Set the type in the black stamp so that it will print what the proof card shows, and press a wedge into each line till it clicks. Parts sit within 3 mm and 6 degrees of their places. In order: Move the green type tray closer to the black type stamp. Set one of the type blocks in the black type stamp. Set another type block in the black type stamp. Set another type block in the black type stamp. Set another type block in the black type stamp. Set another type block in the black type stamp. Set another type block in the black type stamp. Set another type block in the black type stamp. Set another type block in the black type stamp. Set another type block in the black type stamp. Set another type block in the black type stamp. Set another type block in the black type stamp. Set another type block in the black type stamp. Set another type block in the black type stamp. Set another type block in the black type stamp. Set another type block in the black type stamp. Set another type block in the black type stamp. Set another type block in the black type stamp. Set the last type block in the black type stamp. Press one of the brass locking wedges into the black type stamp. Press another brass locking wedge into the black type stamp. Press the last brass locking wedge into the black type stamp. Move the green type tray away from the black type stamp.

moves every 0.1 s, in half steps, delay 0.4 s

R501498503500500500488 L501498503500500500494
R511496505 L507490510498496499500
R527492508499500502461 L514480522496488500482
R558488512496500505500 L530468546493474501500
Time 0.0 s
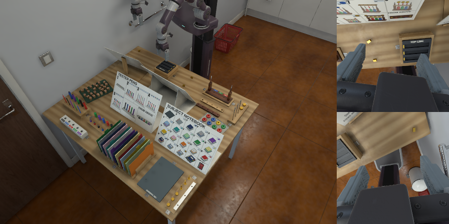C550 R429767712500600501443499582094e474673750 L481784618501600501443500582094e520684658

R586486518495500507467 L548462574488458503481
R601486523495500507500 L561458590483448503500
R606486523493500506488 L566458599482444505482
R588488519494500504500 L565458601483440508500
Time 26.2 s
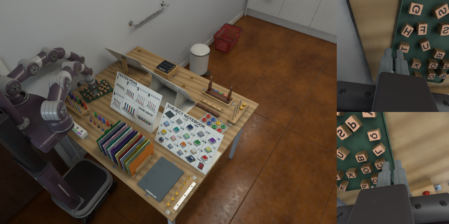C550 R346844582500600500559500419009e344737532 L323844618500600500559500419008e298739573

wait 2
R502512496 L497510497
R499528497 L493524495
R499534497 L493532495
R499528497 L495526496
R501516498 L498516495
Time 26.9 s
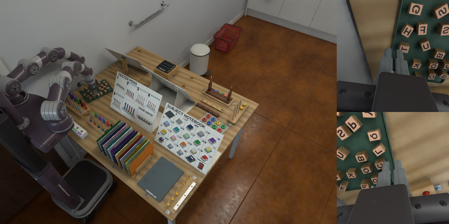C550 R346844582500600500559500419009e344737532 L323844618500600500559500419008e298739573

hold
hold
R500498496
hold
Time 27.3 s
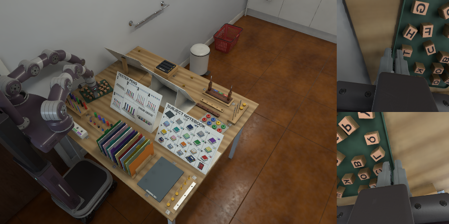C550 R346850582500600500559500419009e344744532 L322850618500600500559500419008e298744573

hold
R501500498 L499500497
R501506498 L499504497
R502510496 L501508498
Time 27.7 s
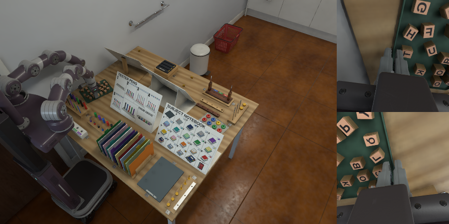C550 R345851582500600500559500419009e344744532 L322851617500600500559500419008e298745573

R500510496 L501510498
R501508498 L502508496
R501508498 L502508495
R502508496 L502506495
R500508496 L502506495
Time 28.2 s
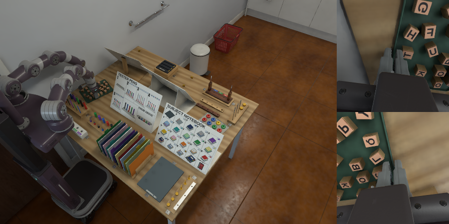C550 R346853582500600500559500419009e344746532 L322852617500600500559500419008e298746573

R499506497 L502506496
R499506497 L499508497
R501506498 L499506497
hold
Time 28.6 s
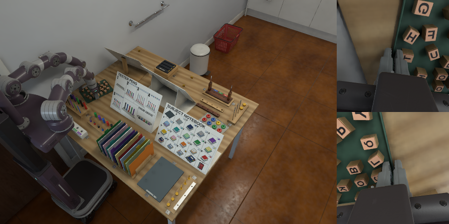C550 R346855582500600500559500419009e344748532 L322855617500600500559500419008e298749572

hold
hold
hold
hold
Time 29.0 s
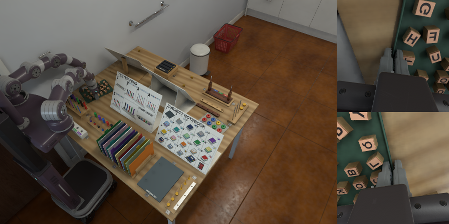C550 R345857582500600500559500419009e344750532 L322857617500600500559500419008e298751572

R499498497500500500491 L499496497500500500492
hold
R502498496
hold
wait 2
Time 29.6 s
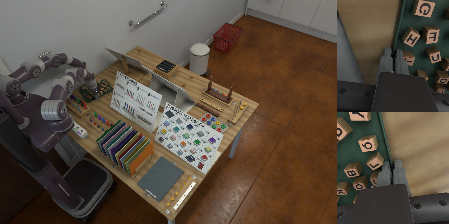C550 R345857582500600500559500419003e344751532 L322856617500600500559500419008e298751572

R502488496 L499488497
R502478496 L499478497
R502464496 L501464498
R500460496 L500460496
R500464496 L499462497
R500474496 L499474497
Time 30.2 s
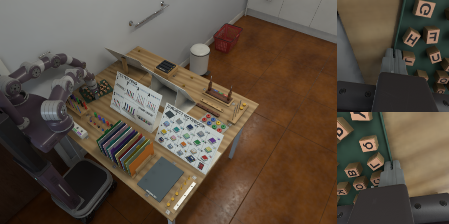C550 R345856582500600500559500419003e344750532 L322856617500600500559500419002e298750572

R502484496 L501484498
hold
hold
hold
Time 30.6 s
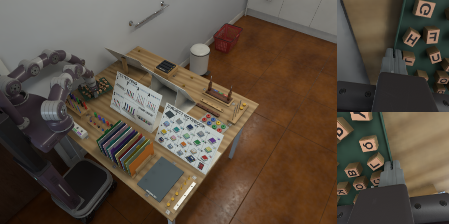C550 R345850582500600500559500419003e344743532 L322849617500600500559500419002e298743573

R502484496 L499484497
R502470496 L499468497
R502448496 L499446497
R501430492 L499430493
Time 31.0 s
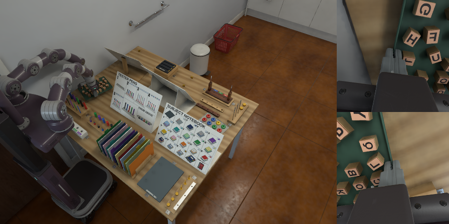C550 R345848582500600500559500419003e344741532 L322848617500600500558500419002e298742573

R501414483 L500414485
R502406470 L501406472
R504406456 L502406457
R504410443 L503410444
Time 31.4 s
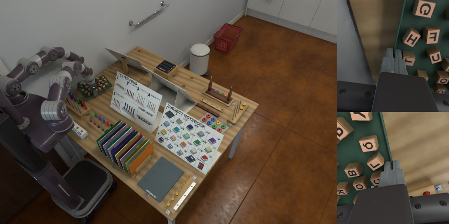C550 R345843582500600500559500419003e344736532 L322843617500600500559500419002e298736573

R505424430 L502422431
R504432421 L504430423
R504438417 L503436418
R505438415 L504436417
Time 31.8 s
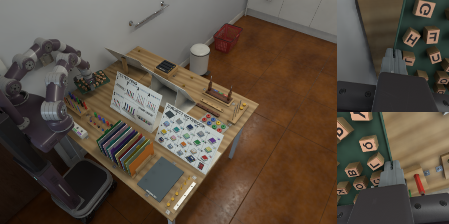C550 R346825577500600501559501419003e344717528 L322825612500600500559500419002e298717569

R505440415 L503438414
R504440412 L503438414
R503440414 L503440414
R505440415 L503438414
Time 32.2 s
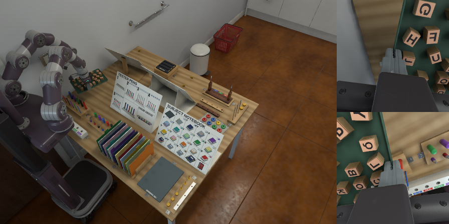C550 R346810562500600501559501419003e344698518 L323810597500600501559500419002e298699559

R505440415 L502440416
R504442417 L503442418498500499500
R503448425 L503448425
R502456435 L502454435
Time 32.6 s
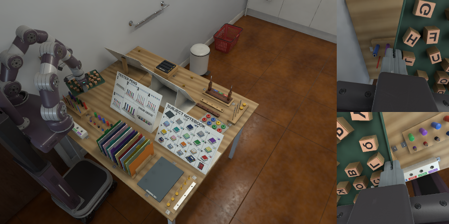C550 R347798545499600501559501419003e344684504 L324798580500600501559501419002e296685546

R501468454 L501466454
R500478471 L500478471
R500490485 L499490487
hold
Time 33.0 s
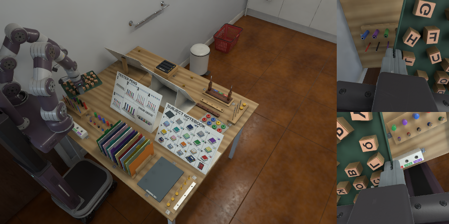C550 R348787529500600501559501419003e344672487 L324786564500600501559500419002e292675533

hold
L498496499
hold
B499498500
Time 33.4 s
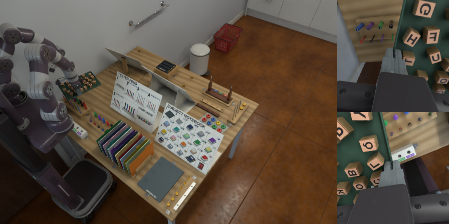C550 R348782522500600500559500419003e344669480 L324782557500600500559500419002e290671528

B497493500
B495487500
B493482500
B491477500
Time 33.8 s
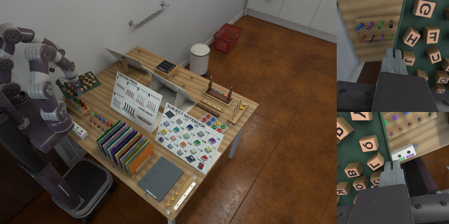C550 R348782522499600500559500419003e344669480 L324781557500600500559500419002e290671528

B489473499
B486468499
B484463500
B483458500
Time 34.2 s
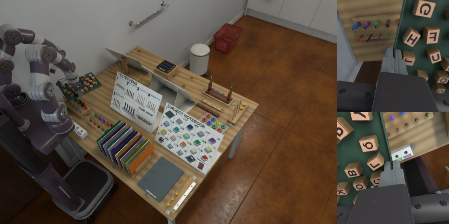C550 R351782519500600500559500419003e347669476 L327782554500600499559499419002e293671523

B482454499
L503498497 B479450499
R503498497 B478446499
B476443499
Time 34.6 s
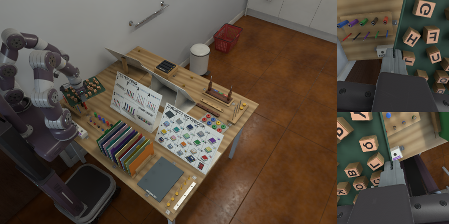C550 R358782509500600500559500419003e355669464 L334782544500600499559500419002e301671512

B475440499
B474437499
B474435499
B472432499
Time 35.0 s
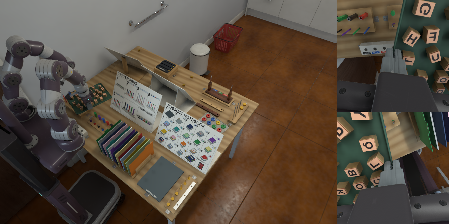C550 R371782492500600500559500419003e369669447 L347782527500600499558500419002e315671494

B471431500
B471430499
B471429499
B470427499
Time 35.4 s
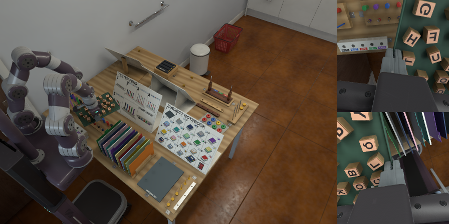C550 R389782466500600500559500419003e385669424 L366781502500600499558500419002e331671472

B470429499
B470428499
B471428499
B472430499
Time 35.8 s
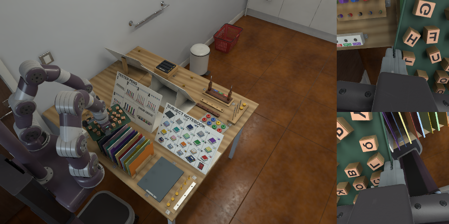C550 R408782441500600500558500419003e404669398 L385781476500600500558500418002e350671446

B472432499
B472433499
B473434499
B474438499
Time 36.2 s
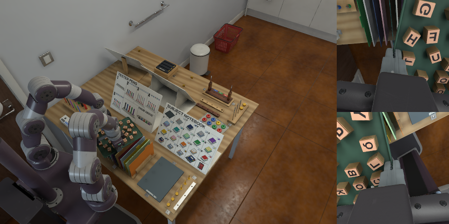C550 R428782414500600500558500419003e423669372 L404781450500600500558500418002e370671420

R498496499 B475441499
B477444500
B479447500
B480451499
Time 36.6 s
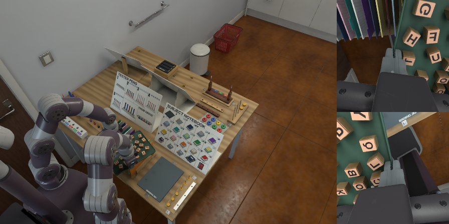C550 R446782390500600500558500418003e441669348 L423781425500600500558500418002e388671396

B481455499
B483459499
B485464500
B487468500
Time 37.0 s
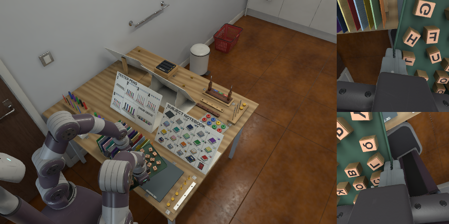C550 R461782368500600500558500418003e456669327 L438781404500600500557500418002e403671375

B489473500
B491478499
B493483500
B495489500
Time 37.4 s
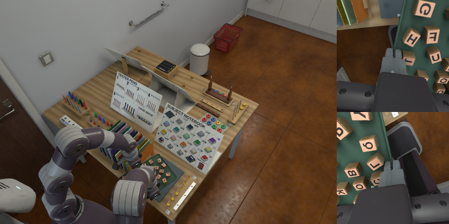C550 R472782353500600500558500418003e467669311 L449781388500600500557500418002e414671360

B498494500
B499497501
B500495504
R498498499 B500489509
